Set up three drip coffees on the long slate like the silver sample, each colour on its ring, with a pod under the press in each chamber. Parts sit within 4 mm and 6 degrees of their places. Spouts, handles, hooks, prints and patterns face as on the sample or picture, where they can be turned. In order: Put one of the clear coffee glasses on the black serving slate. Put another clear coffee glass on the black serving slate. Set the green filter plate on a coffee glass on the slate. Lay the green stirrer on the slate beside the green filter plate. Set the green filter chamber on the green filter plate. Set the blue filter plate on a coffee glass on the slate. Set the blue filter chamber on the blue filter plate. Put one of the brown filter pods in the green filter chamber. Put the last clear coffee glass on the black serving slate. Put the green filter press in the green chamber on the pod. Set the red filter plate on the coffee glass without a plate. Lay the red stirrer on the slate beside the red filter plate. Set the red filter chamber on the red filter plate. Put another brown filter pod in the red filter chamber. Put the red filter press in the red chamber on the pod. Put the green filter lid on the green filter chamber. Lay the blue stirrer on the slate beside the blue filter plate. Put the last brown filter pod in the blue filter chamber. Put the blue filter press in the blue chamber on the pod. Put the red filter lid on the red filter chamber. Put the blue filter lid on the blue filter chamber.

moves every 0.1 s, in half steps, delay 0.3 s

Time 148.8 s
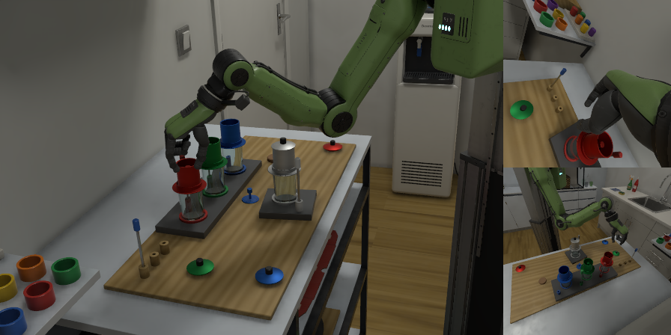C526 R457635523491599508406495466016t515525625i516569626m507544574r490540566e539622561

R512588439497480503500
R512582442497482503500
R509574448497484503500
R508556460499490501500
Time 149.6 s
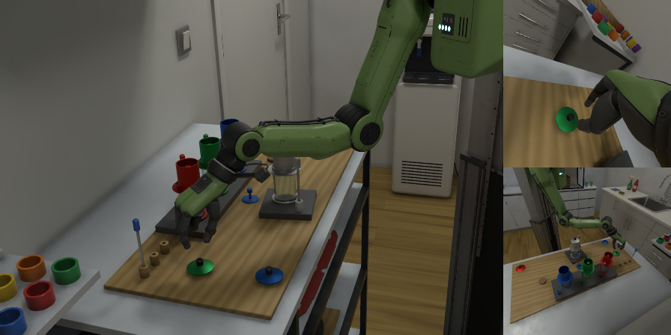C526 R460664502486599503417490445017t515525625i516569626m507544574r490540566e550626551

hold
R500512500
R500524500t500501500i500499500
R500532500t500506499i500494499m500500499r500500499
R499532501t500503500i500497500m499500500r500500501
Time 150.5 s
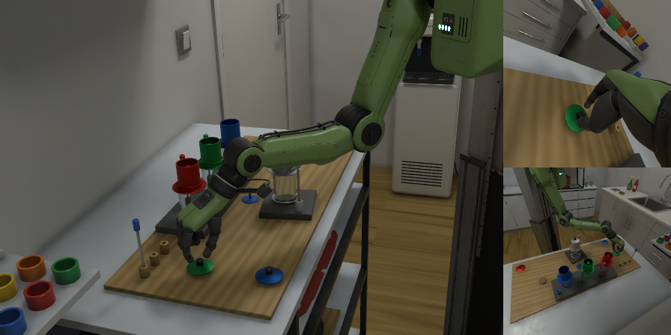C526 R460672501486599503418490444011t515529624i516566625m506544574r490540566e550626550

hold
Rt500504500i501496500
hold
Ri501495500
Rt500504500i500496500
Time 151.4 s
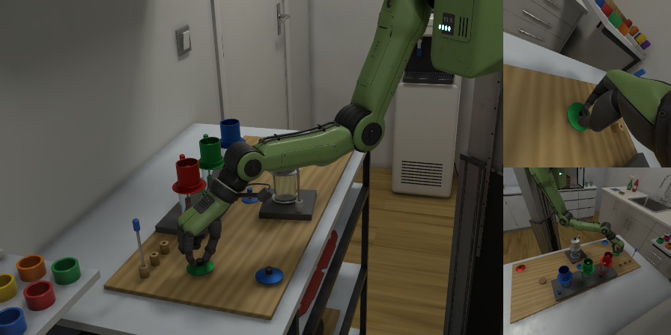C526 R461673501486599503418490444004t515533624i516560626m506544574r490540566e550626550

Rt501507498i501493497m501500497r500500497
Rt500508498i501492498
R500494503m500500497r500500497
R500480503m500500497r500500497
R502462518500504500500m500500497
R506448545500510500500t501508498m500500497r500500497
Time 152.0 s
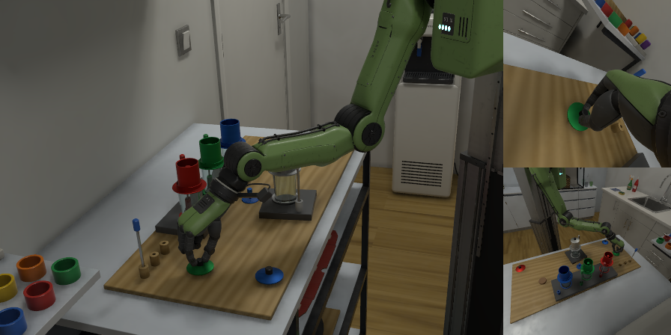C526 R461673501486599503418490444003t515533624i516559626m507544571r490540563e550626551

R512440571500516500500
R521436585500520500500m500500497r500501497
R527434590500522500500
R531436591500524500500
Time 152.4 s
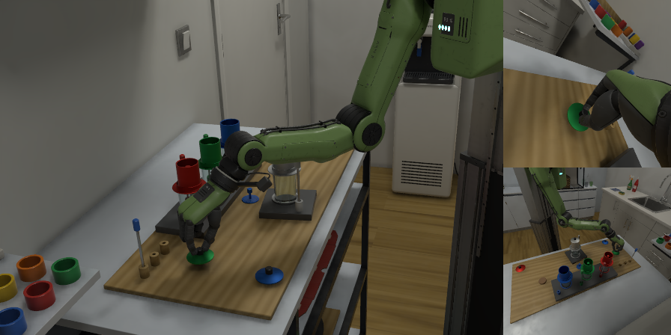C526 R461665507486599504415490448003t514533624i516558626m507544568r490541560e552628556

R531434591500526500500
R533434593501528499500
R531434591501532499500
R527436590501536499500
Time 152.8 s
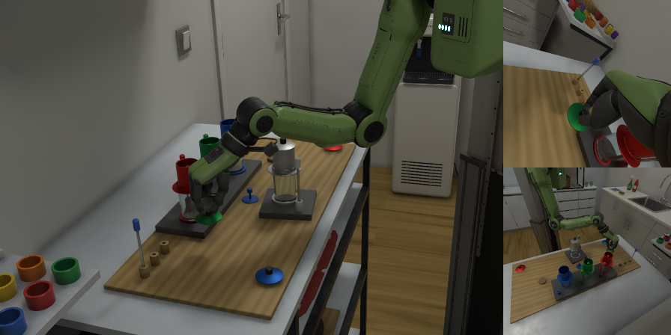C526 R467652525486599505408489462003t515533624i516558626m507544566r490541558e555630571

R520438589500538500500
R514444583500540500500
R505450578501540499500
R498456571501540499500
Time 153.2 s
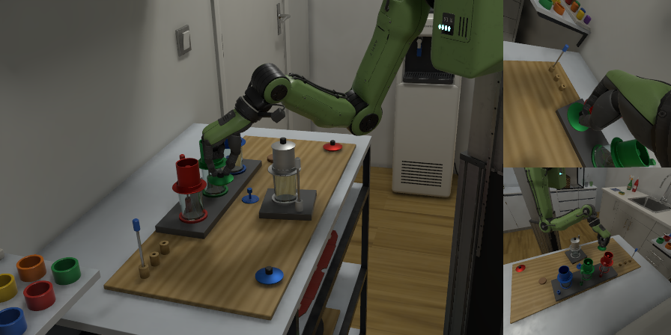C526 R473639544488599508402489484003t515533624i516558626m507544566r490541558e554627587

R491464567501540499500
R484474565500540500500
R478486565500538500500
R473496565501536499500
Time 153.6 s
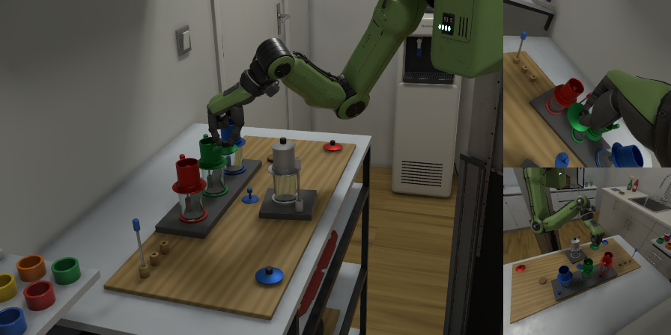C526 R475629559491599511401490512003t515533624i516558626m507544566r490541558e547620597

R468506558501532499500
R467512551500526500500
R471518541501520501500
R478520531501512501500
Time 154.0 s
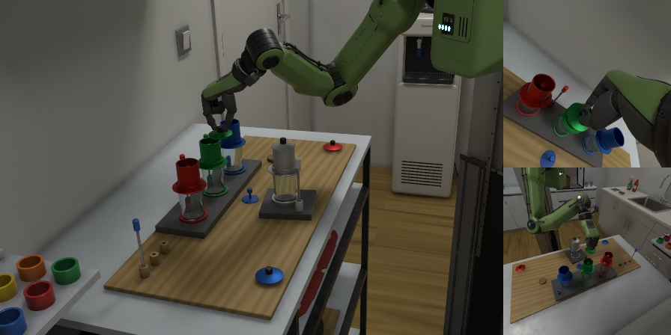C526 R469627573495599514409490540003t515533624i516558626m507544566r490541558e542615603

R486516520500506500500
hold
R499500501
hold
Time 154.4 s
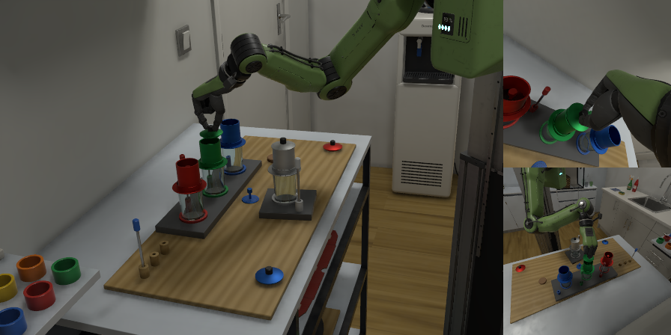C526 R465631579496599514413490549003t515533624i516558626m507544566r490541558e541613605

R500500500500500500500
R500502500
R499506499500498500500
R499510499500496500500t502508498m500501499r500501499
R499512499
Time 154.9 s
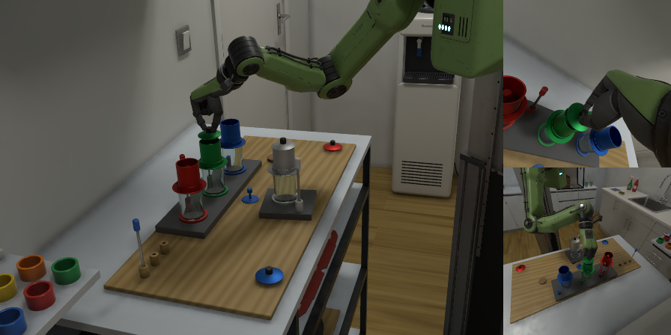C526 R464631580496599514414490549003t515533624i516558626m507544566r490541558e541613605

R500510500499498501500
R500510500499498501500
R500508500
R501506499500498500500
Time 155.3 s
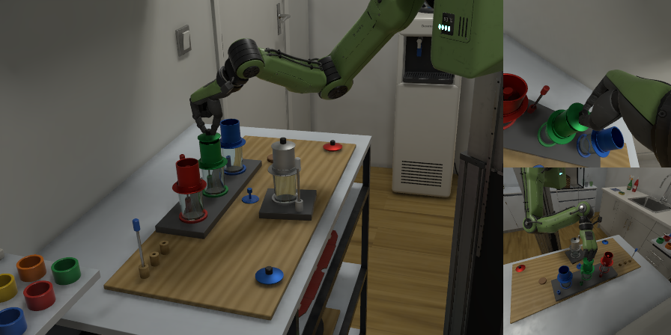C526 R464634580496599514413490548003t515533624i516558626m507545565r490542557e542614606

R501504499t501504499i501496499
Rt499500500i500499500
Rt500498500i500502500
Rt500497500i499503500
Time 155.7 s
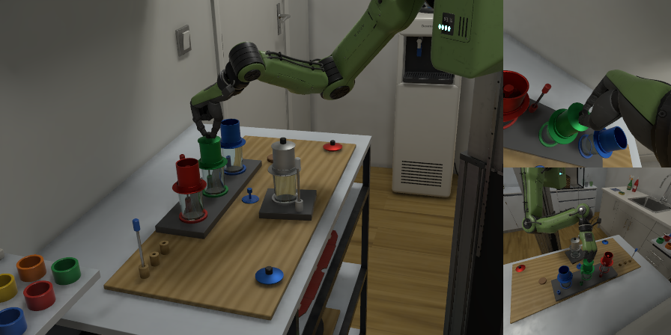C526 R464635580495599514412489546004t515533624i516559626m507545565r490542557e543614606

Rt500496500i499504500
Rt500492500i499508500m500500502r500499502
Rt501492500m500498504r500499505
Rt501493500m500499503r500499505
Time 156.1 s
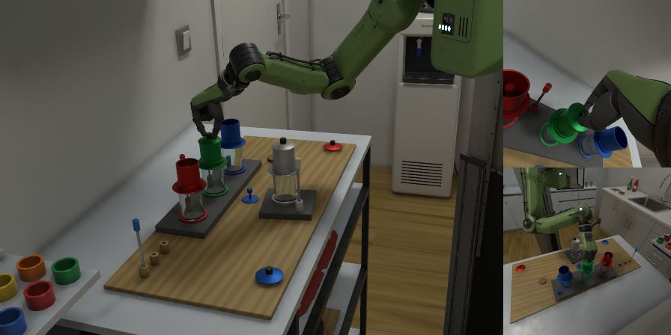C526 R464635580495599514412489546007t515531624i515561626m507545565r490542557e543614606

Rt500499500m500498505r500499506
Rt500502500r500499505
R500492500m500499504
R500478500500504500500
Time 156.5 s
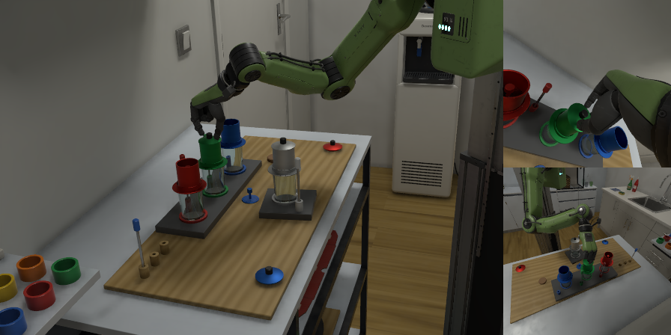C526 R464635580495599514412489546018t515523624i515568626m507544568r490541562e543614606

R496464487500502500500i500500499m500500502
R488456469497494500500m499501502
R479460444496482499500
R469474420494470500500
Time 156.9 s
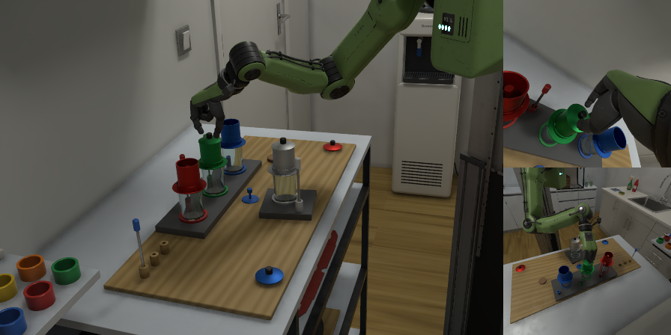C526 R464632580496599514413489548015t515525625i515568626m507542572r490540566e541613605

R462492404490466502500
R460508397489466500500
R460518397487470499500
R459522396484474499500
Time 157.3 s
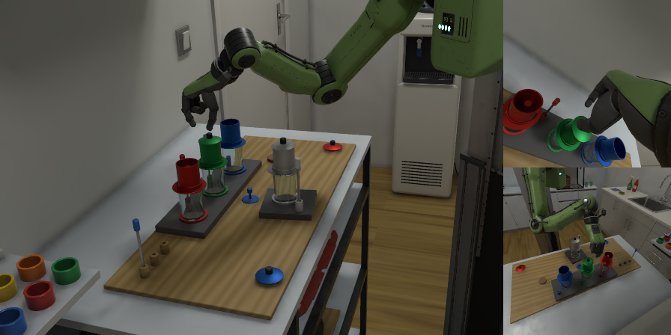C526 R459626567494599510407491534016t515525625i515569625m506543574r490540566e536616593

R459522396484478499500
R459522396484482499500
R459522396484484499500
R459522396486486497500
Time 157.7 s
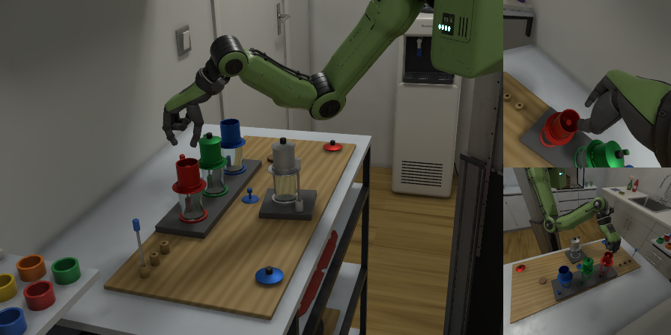C526 R450629546494600499401494516016t515525625i515569625m506543574r490540566e532618575

R459522396486486497500
R459522396486488497500
R460524400489488497500
R463524409491488497500
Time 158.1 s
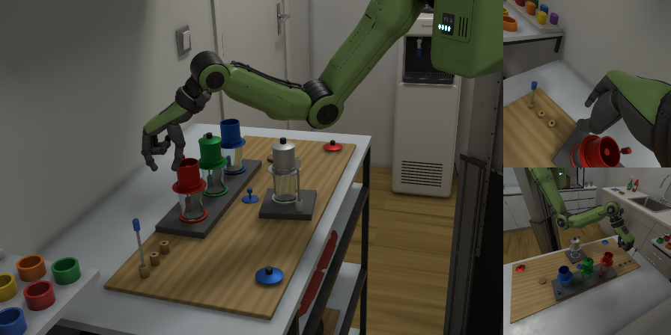C526 R442633524497599488400498504016t515525625i515569625m506543574r490540566e528614559

R471524424493490499500
R479520447494494500500
R488514469
R496508490
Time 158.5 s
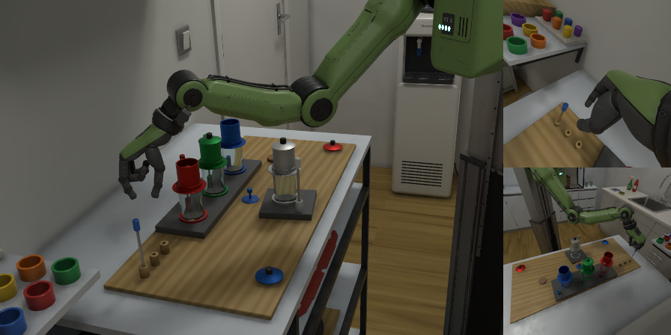C526 R434638504501598481400500495016t515525625i515569625m506543574r490540566e522606546

R499502499500500500500
hold
hold
R501512501
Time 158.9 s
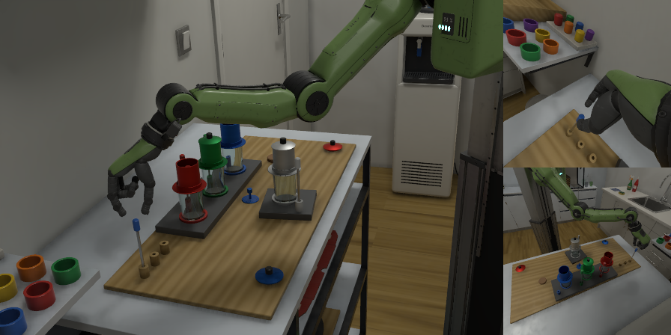C526 R432641498501598479400500493016t515525625i515569625m506543574r490540566e521604543

R501524501t499504500i500497500
R501532501t500504499
R500532500t500505499i501496499m500500498r500500498
R500528500t500501500i500499500m500501500r500500501
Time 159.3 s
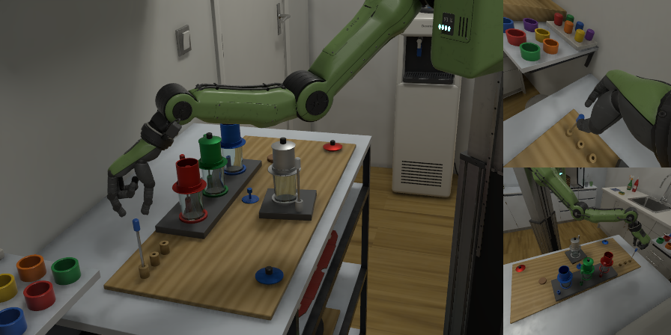C526 R432642498502598480400500493016t515525625i515569625m506543574r490540566e521604544

R500520500t500503500i500497500m500500499r500500499
Rt499499501i499500501m500500502r500500501
Rt500502500i500498500m500500501
R500500500t500498500i499500500
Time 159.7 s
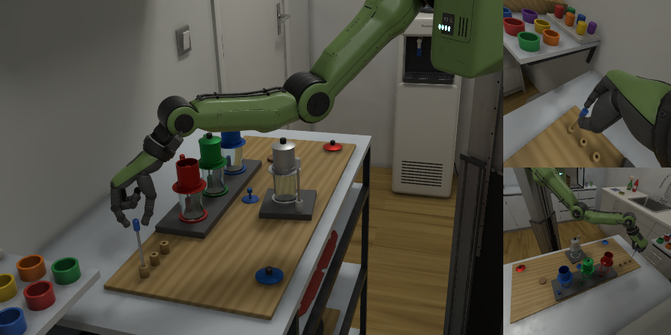C526 R432648499502598479400500493010t515529624i516566625m506544573r490540565e522605544

Rt500505500i500495500
hold
Ri501495500
Rt500505500i501494500
Rt500505500i501495500
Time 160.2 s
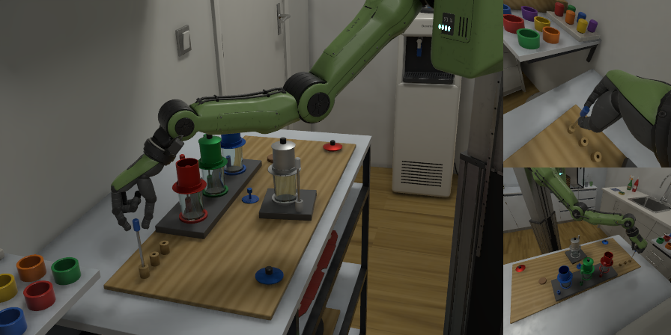C526 R432649499502598479400500493007t515531624i515563626m506543574r490540566e522605544

Rt500502499i500498499
Rt500504498i500496498m500500498r500500498
Rm500500497r500500497
R500492500t501507499i501494499
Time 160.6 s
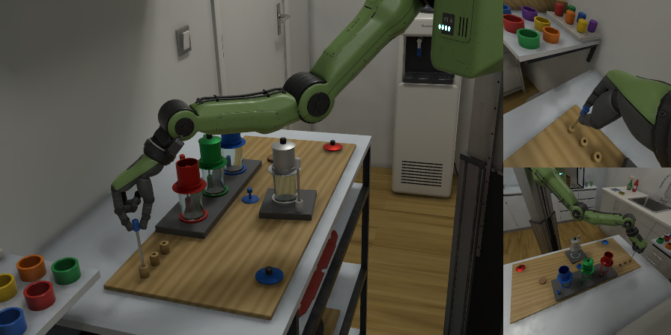C526 R432649499502598479400500493001t515535625i516559626m506543574r490540566e522605544

R501478499m500500497r500500497
R501452499
R500426497
R499404499m500500498r500501499
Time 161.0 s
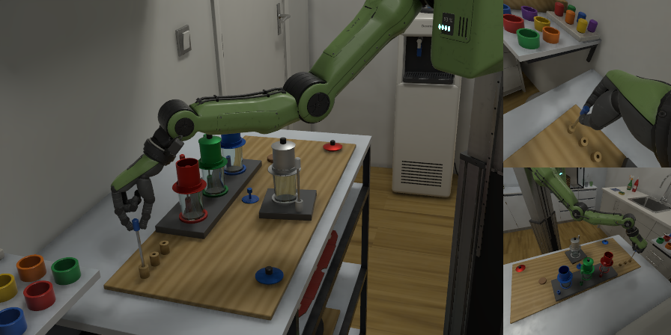C526 R432648499502598479400500493001t515535625i516559626m506544571r490540563e522605544

R500392500
R496396504500502500500
R487408507499502504500
R473432519500502511500
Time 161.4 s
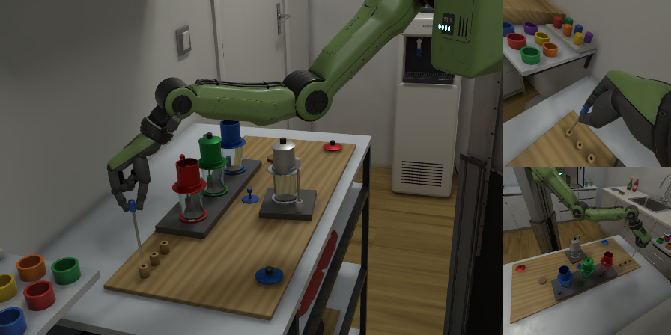C526 R432632499501598479400500493001t515536625i516559626m506544569r490541561e520602543

R457458533499502521500
R447482540499504527500
R450502538499502527500
R458514532499502521500
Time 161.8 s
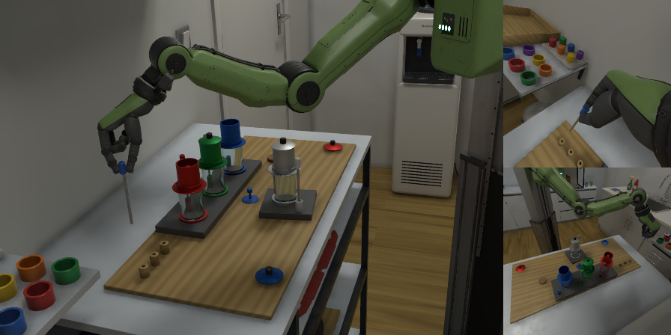C526 R426614502493598479400492495001t515536625i516559626m506544568r490541561e516597544

R468520525499502516500
R478518517500502511500
R487512510
hold
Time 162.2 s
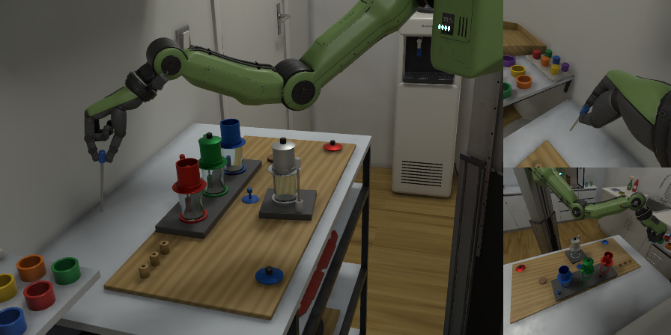C526 R418616508479595479403478497001t515536625i516559626m506544568r490541561e515599549

R499500501
hold
hold
B496500498
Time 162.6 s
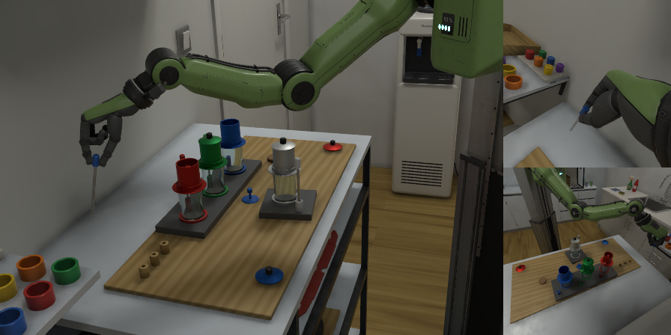C526 R415618510476595479403474497001t515536625i516559626m506544568r490541561e515599550

B484500494
B468500488
B454501480
R511488508 B445502474
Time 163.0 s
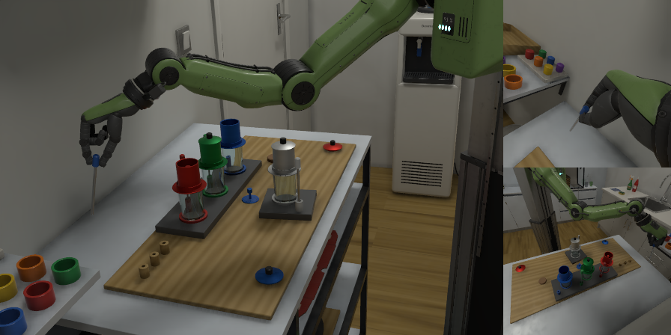C526 R417619512476595479403475497001t515536625i516559626m506544568r490541561e517599551

B443502474
B447502479
R497504494 B459501484
R494506492500500500500 B474501490
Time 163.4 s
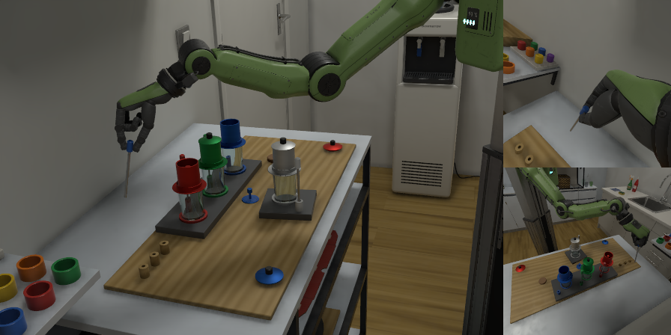C526 R435617533474595480403474503001t515536625i516559626m506544568r490541561e537599567

B490501494
B499501487
B502501473
R497502503 B501501455
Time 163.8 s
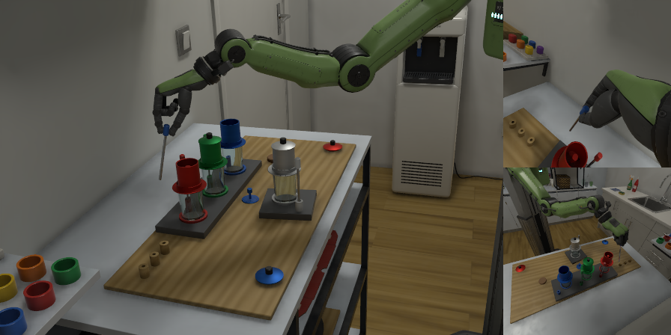C526 R446617545473594481404474506001t515536625i516559626m506544568r490541561e549599575

R504496507 B500501441
R507496507 B500501432
B500501428
R499502499 B500501429
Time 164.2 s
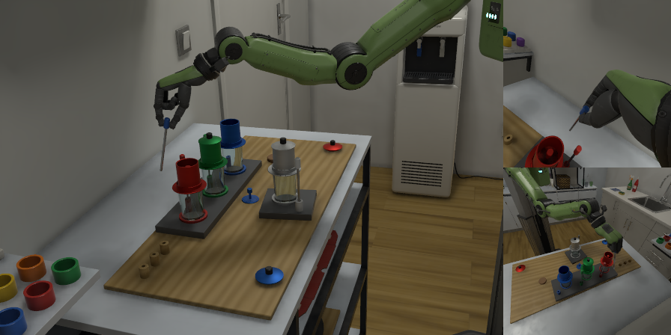C526 R445618573471595485405474520001t515536625i516559626m506544568r490541561e552599586

B500501435
B500501445
B500501459
R501498499 B500501476
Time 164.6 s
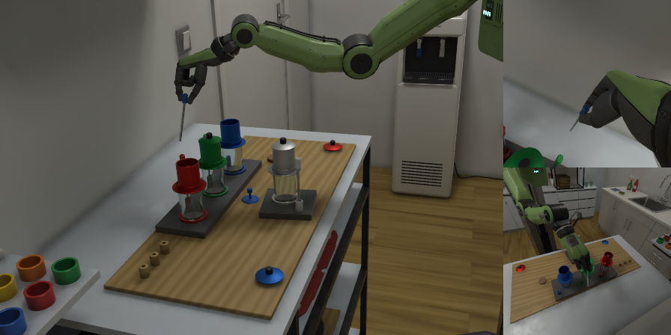C526 R452618608469595490410474536001t515536625i516559626m506544568r490541561e560600605

R499498496
R497500494
hold
R500500500
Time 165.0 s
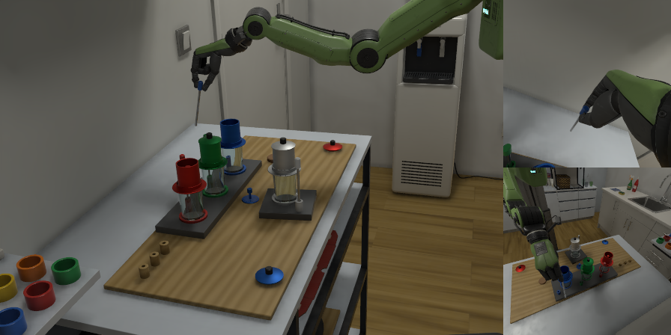C526 R458618624468594493413474543001t515536625i516559626m506544568r490541561e565600612

hold
hold
hold
R510494501499502496500 B500500500
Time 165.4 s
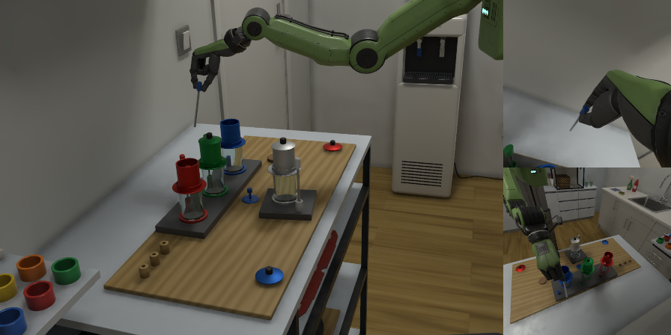C526 R457618623468594493413474543001t515536625i516559626m506544568r490541561e565600612

R520488505497506492500
R530486509491510486500
R536488509488514480500
R536494509487516479500
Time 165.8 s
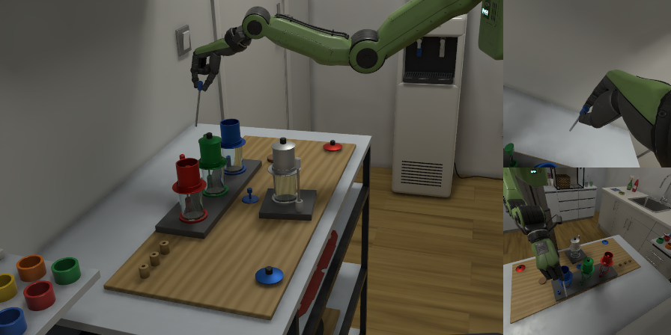C526 R459617624471595492413477544001t515536625i516559626m506544568r490541561e565600612

R531502508488516480500
R527512507490514485500
R521518507493510487500
R517530505496508490500
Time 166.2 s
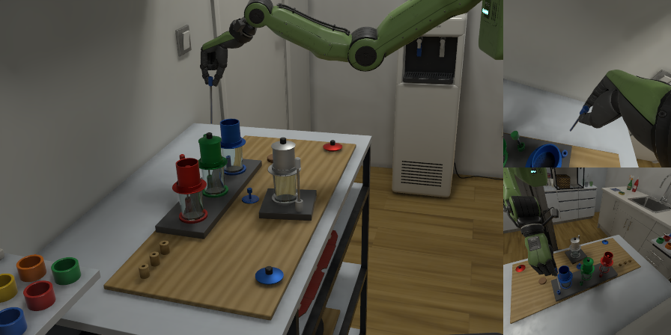C526 R466616625482597486417493555001t515536625i516559626m506544568r490541561e564598614

R511540503
R507546501
R501542501
R500528500500500500500
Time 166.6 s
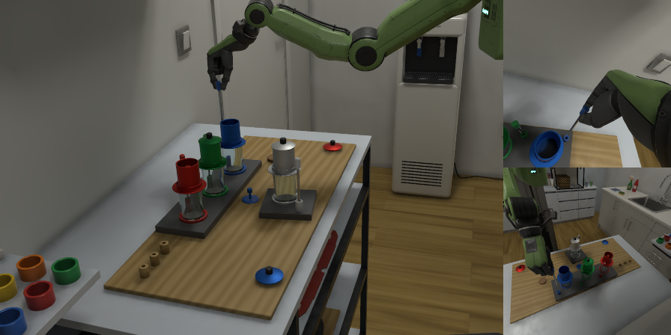C526 R470621626488598483420500560001t515536625i516559626m506544568r490541561e566600614

R499514499
hold
hold
hold
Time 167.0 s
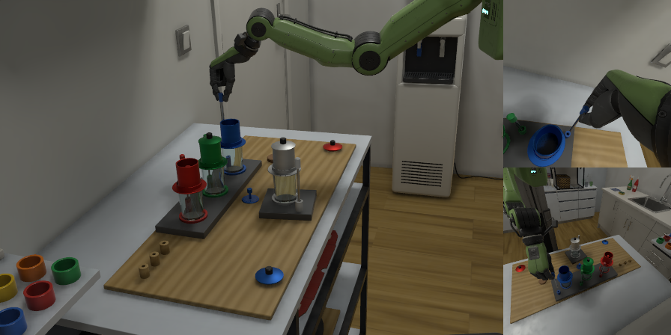C526 R470628627488598483420500560001t515536625i516559626m506544568r490541561e567602614

R501510501
R503520503
R503528503
R501528501
R500528500
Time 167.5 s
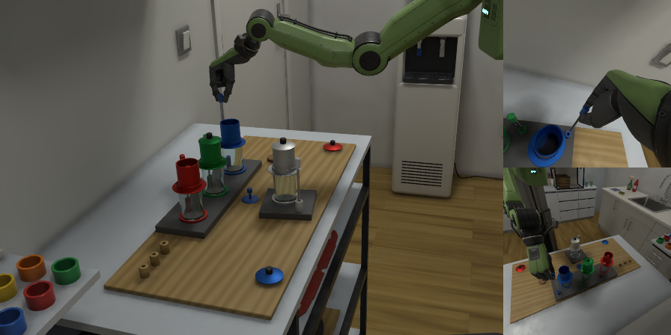C526 R470629627488598483420500559001t515536625i516559626m506544568r490541561e568602614

R499524499
R499520499
R500518500
R500514500
